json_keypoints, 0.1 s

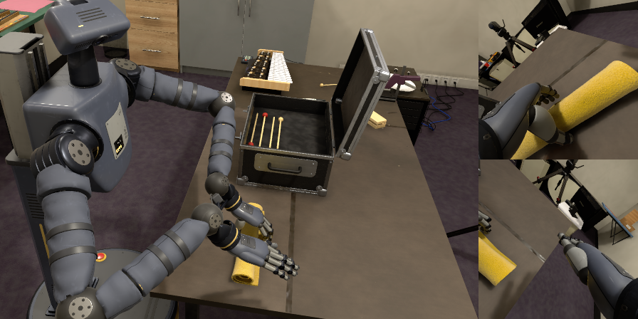R 517 -241 766, 8 1 -100, 99 11 9, 28, tips 55 104 75, 26 141 101, 5 153 102, -18 145 97, -40 123 85. L 510 -6 637, 7 -1 -100, -99 10 -7, 81, tips 15 1 125, 21 -95 125, 4 -95 125, -12 -96 121, -27 -95 107. Base. Camera 477 -980 1608, -2 82 -57, 100 7 6
{"right": {"points": [507.0, -241.7, 885.1, 493.3, -243.4, 763.5, 541.1, -238.3, 767.6], "thumb": [55.1, 103.6, 74.7], "index": [26.4, 140.6, 100.6], "middle": [4.7, 153.1, 102.3], "ring": [-17.8, 145.0, 97.4], "little": [-40.0, 122.8, 85.1]}, "left": {"points": [501.4, -5.3, 756.9, 460.0, -1.0, 633.6, 560.1, -11.2, 640.9], "thumb": [15.0, 0.8, 124.7], "index": [20.8, -94.9, 125.5], "middle": [4.2, -95.0, 125.2], "ring": [-12.5, -95.8, 121.2], "little": [-27.5, -94.8, 106.8]}, "base": [0.0, 0.0, 0.000]}

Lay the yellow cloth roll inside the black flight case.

{"right": {"points": [507.0, -241.9, 885.1, 493.2, -243.5, 763.5, 541.1, -238.4, 767.6], "index": [26.5, 141.8, 98.4], "middle": [4.4, 152.6, 102.8], "ring": [-17.6, 144.8, 97.3], "little": [-39.8, 122.8, 85.1]}, "left": {"points": [500.3, -5.5, 753.1, 458.7, -1.3, 629.7, 559.2, -11.4, 637.1], "thumb": [15.2, 1.4, 124.7], "index": [20.8, -95.2, 125.4], "middle": [4.2, -95.5, 125.2], "ring": [-12.5, -95.6, 121.2], "little": [-27.6, -95.8, 106.5]}}
